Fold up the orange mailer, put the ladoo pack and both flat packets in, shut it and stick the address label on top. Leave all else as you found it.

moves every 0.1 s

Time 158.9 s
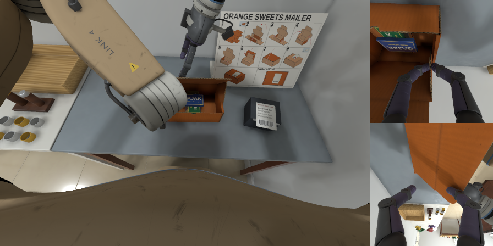C564 R497573333466594501498500400065t500459646i500541647e563499292 L482602326501572569400505496000t500506646i500492646e457512298 E503563

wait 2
Lt500494497i500508496
Lt500499500i500501500
Lt500502500i500498500
Lt500504500i500496500
Lt500511500i500491500
Lt500524499i500479500
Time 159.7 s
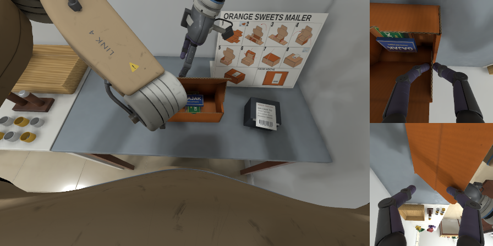C564 R497573333466594501498500400065t500459646i500541647e562499292 L482603326501572569400505496005t500510646i500489646e457512298 E503563

Lt500535497i500470500
Ri500501500 Lt500537498i500464500
Lt500535500i500462500
Lt500529501i500466500
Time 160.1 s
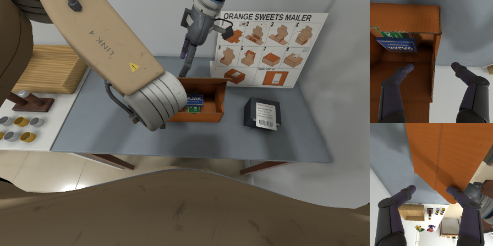C564 R497573333466594501498500400065t500459646i500540647e562498292 L482603326501572569400505496091t500556645i500448648e457512298 E503563

Lt500517501i500478499
hold
Lt500503500
Lt500501500
